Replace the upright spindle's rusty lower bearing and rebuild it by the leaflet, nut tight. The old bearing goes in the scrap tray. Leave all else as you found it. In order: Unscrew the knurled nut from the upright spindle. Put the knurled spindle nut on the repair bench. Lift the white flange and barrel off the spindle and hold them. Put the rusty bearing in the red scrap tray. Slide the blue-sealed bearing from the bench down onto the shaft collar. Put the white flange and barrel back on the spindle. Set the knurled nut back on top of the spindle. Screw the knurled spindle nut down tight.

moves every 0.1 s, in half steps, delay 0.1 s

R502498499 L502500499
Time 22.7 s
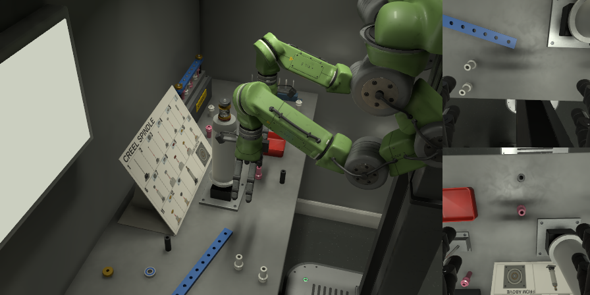C538 R532704553500600500475500403126t518426647i518574647m482574647r482426647e605664552 L516704485500600500526500597126t518574647i518426647m482426647r482574647e583664455

R502494499 L502494499
R502480499e500482500 L502480499e500480500
R502464499e500466500 L502462499e500464500
R502452499e500454500 L502452499e500454500
R503450501e500452500 L503450501e498454501
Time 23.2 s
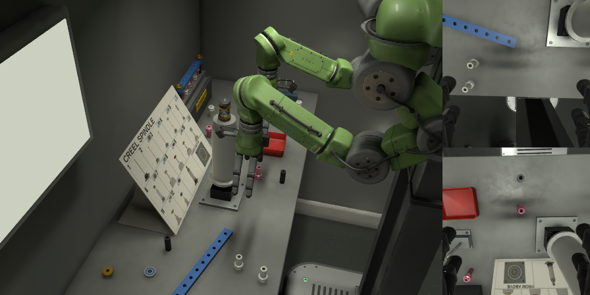C538 R532696553500600500475500403126t518426647i518574647m482574647r482426647e605658552 L516696485500600500526500597126t518574647i518426647m482426647r482574647e583657455

R503452501e500454500 L503452501e500454500
R502460499e500458500 L500458500e500458500
R500472500e502468499 L502472499e503466501
L502488499
R502496499e503496501 Le503498501
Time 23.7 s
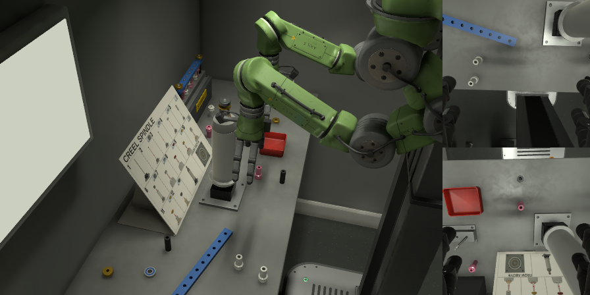C538 R532688553500600500475500403126t518426647i518574647m482574647r482426647e605648552 L516688485500600500526500597126t518574647i518426647m482426647r482574647e583648455

R502498499
hold
hold
B499500500
B491498503
B476495507
